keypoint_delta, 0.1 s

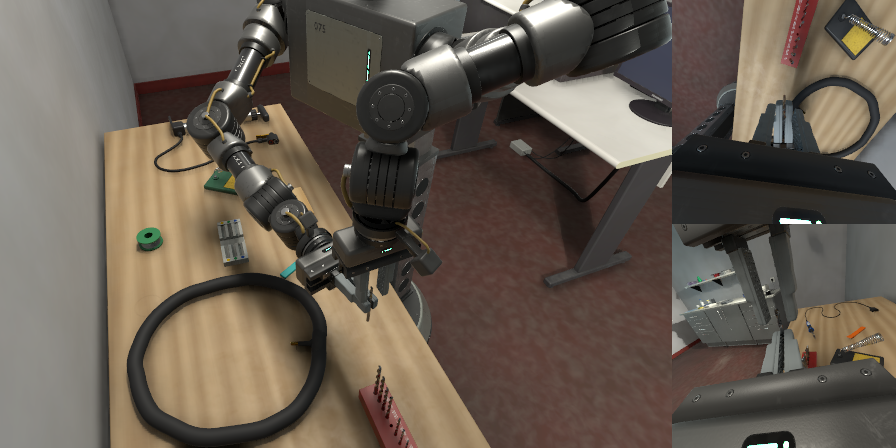R 57 556 424, 59 1 -81, -81 0 -59, 4. L 62 518 418, 0 100 0, -91 0 -41, 24. Base. Camera 762, 1 68 73, 100 -2 0

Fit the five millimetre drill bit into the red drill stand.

R500500500496500497504500503 L501500500520500510476501490 B500500500
